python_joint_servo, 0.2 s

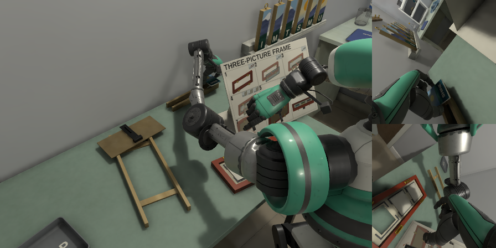R joints 90 14 -66 119 75 -72 -27, 368 155 133, 42 18 -89, -44 90 -3, 44, tips 15 6 124, 15 87 125, 6 43 74, -10 40 66, -21 39 59. L joints 84 25 -39 53 66 -71 -53, 754 206 58, 26 14 -96, -50 87 -1, 31, tips 15 -14 125, 15 -77 125, 7 -44 64, -10 -41 57, -22 -41 52. Torso joints 142. Base. Camera -318 491 743, 75 -13 -64, -17 -99 0
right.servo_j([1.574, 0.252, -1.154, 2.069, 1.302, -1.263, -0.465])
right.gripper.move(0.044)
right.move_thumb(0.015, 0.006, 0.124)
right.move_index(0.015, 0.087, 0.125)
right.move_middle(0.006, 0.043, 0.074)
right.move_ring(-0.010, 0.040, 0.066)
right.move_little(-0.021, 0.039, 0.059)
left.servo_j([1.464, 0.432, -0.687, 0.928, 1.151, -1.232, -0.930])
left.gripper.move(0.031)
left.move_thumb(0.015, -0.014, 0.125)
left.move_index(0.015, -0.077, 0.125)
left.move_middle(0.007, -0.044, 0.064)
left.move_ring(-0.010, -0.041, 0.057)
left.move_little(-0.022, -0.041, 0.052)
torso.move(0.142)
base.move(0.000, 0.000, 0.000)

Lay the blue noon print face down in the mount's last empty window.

right.servo_j([1.561, 0.314, -1.054, 2.039, 1.369, -1.163, -0.772])
right.gripper.move(0.043)
right.move_index(0.014, 0.087, 0.125)
left.servo_j([1.507, 0.437, -0.638, 0.921, 1.213, -1.345, -0.852])
left.gripper.move(0.017)
left.move_thumb(0.015, -0.026, 0.123)
left.move_index(0.016, -0.066, 0.124)
left.move_middle(0.007, -0.044, 0.063)
left.move_ring(-0.011, -0.042, 0.056)
left.move_little(-0.021, -0.041, 0.052)
